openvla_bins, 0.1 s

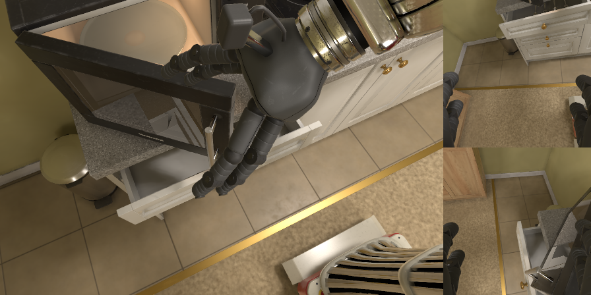R -28 -25 315, -71 42 56, -28 -91 31, 126, tips 18 -74 147, 18 74 147, -18 74 147, -18 -74 147. L 261 381 174, -54 -20 81, 83 -27 49, 126, tips 18 74 147, 18 -74 147, -18 -74 147, -18 74 147. Camera 779, 0 -40 -92

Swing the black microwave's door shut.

119 136 133 126 134 138 255 128 128 128 128 128 128 128 128 128 128 128 128 128 128 128 128 128 128 255 128 128 128 128 128 128 128 128 128 128 128 128
